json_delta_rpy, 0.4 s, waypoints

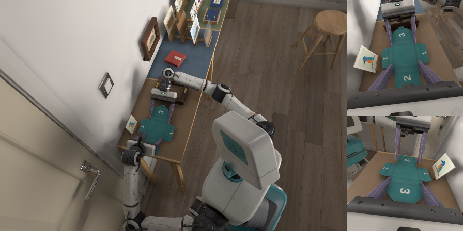R 531 -62 17, -27 76 -59, 94 33 0, 90. L 497 39 35, 23 -63 -75, -94 -34 0, 87. Base. Camera 40 296 1151, 35 -33 -88, -80 -59 -10

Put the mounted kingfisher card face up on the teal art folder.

{"right": {"position": {"x": -0.1, "y": 0.4, "z": -1.2}, "rotation": {"roll": -0.1, "pitch": 0.0, "yaw": -0.1}, "grip": 0.69}, "left": {"position": {"x": -1.2, "y": 10.4, "z": 43.6}, "rotation": {"roll": -10.1, "pitch": -5.1, "yaw": 17.5}, "grip": 0.75}}
